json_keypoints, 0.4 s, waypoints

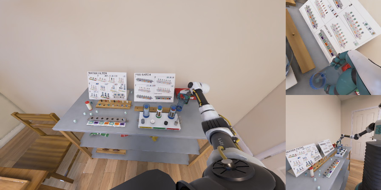R 511 -588 139, -1 0 -100, 99 11 -1, 49, tips 15 15 124, 24 78 125, 5 78 125, -10 43 56, -22 41 51. Base. Head -22 40. Camera 69 -40 723, 71 -29 -64, -38 -93 0
{"arm": {"points": [511.8, -588.4, 258.7, 477.0, -591.9, 138.9, 545.2, -584.4, 138.5], "thumb": [14.6, 14.8, 124.4], "index": [23.7, 78.4, 125.4], "middle": [5.2, 78.4, 125.5], "ring": [-10.0, 43.0, 55.9], "little": [-21.8, 41.4, 51.1]}, "base": [0.0, 0.0, 0.000], "head": [-0.386, 0.698]}

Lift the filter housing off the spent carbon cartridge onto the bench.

{"arm": {"points": [511.5, -587.9, 236.0, 484.2, -591.1, 116.1, 537.5, -585.2, 115.8], "thumb": [16.7, 50.7, 114.4], "index": [21.8, 59.9, 122.0], "middle": [5.3, 59.4, 120.1], "ring": [-10.1, 43.2, 55.6], "little": [-21.2, 40.6, 51.8]}, "head": [-0.387, 0.698]}
